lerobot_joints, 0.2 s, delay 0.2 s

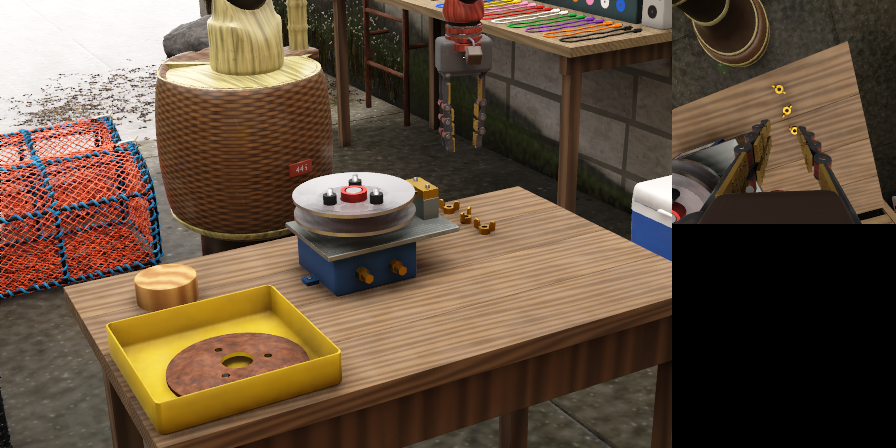R joints -4 24 22 92 0 42 -143, 625 46 168, 0 -1 -100, 53 85 0, 40. Torso joints 265. Base. Camera 1846 -1270 727, -71 59 -37, 65 76 -4
{"j1.pos": -4.3, "j2.pos": 24.2, "j3.pos": 21.9, "j4.pos": 91.5, "j5.pos": -0.3, "j6.pos": 42.1, "j7.pos": -143.2, "grip.pos": 30, "t1.pos": 265.4, "forward.pos": 0.0, "left.pos": 0.0, "turn_left.pos": 0.0}

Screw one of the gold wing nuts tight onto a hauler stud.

{"j1.pos": -4.7, "j2.pos": 30.8, "j3.pos": 25.5, "j4.pos": 89.3, "j5.pos": 0.4, "j6.pos": 33.8, "j7.pos": -150.4, "grip.pos": 30, "t1.pos": 265.4, "forward.pos": -0.1, "left.pos": 0.1, "turn_left.pos": 0.0}
